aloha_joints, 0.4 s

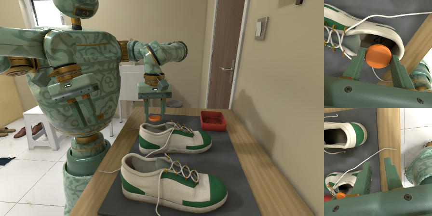R joints 123 53 -105 133 111 -90 -22, 436 -181 193, 31 8 -95, -72 -63 -29, 24. L joints 102 18 -90 94 -124 110 -2, 490 35 148, 0 -1 -100, -68 -73 1, 45. Torso joints 266. Base. Camera 871 -385 406, -59 72 -37, 77 64 0
[1.780, 0.311, -1.563, 1.640, -2.166, 1.915, -0.037, 0.41, 2.145, 0.919, -1.825, 2.328, 1.940, -1.571, -0.380, 0.22, 0.266, 0.000, 0.000, 0.000]

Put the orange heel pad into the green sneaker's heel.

[1.728, 0.309, -1.585, 1.635, -2.194, 1.868, -0.016, 0.37, 2.145, 0.918, -1.826, 2.328, 1.939, -1.571, -0.380, 0.22, 0.266, 0.000, 0.000, 0.000]
